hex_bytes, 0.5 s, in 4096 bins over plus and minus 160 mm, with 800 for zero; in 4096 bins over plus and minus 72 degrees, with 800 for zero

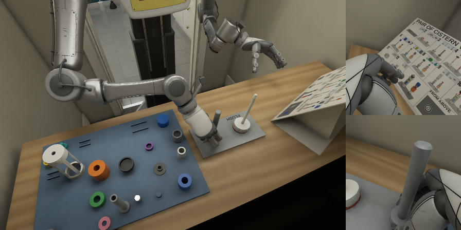R 124 565 345, 37 92 16, 39 0 -92, 31, tips 15 26 134, 26 73 135, 7 75 135, -11 45 63. L 375 467 602, 23 46 -86, -97 0 -26, 104, tips 9 10 133, 25 -112 135, 6 -113 135, -11 -113 131. Base. Camera 600, -3 79 61, 100 3 0

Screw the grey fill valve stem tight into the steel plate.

8087EC7FF61F803C21D517FF7D381A8028198037F980E80A80080E7DC7FE7FA7FE800800800000800800800800800800800800800800800800800800800
